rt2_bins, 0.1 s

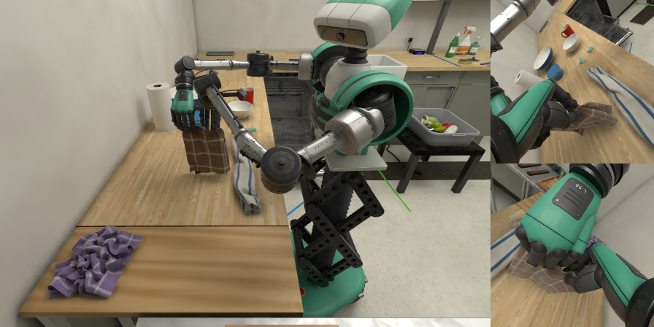R 551 16 1124, -1 -1 -100, -2 100 -1, 0, tips 16 36 124, 26 48 125, 4 48 125, -13 47 122, -28 49 109. L 465 17 1125, 9 0 -100, -1 100 0, 0, tips 15 -35 125, 23 -50 126, 5 -49 127, -13 -48 123, -27 -49 109. Base. Camera 337 856 1557, 2 -82 -57, -100 -2 -1

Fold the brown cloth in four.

0 128 124 125 129 128 127 255 128 128 128 128 128 128 128 128 128 128 128 128 128 128 128 128 125 126 129 128 128 255 128 128 128 128 128 128 128 128 128 128 128 128 128 128 128 128 128 128
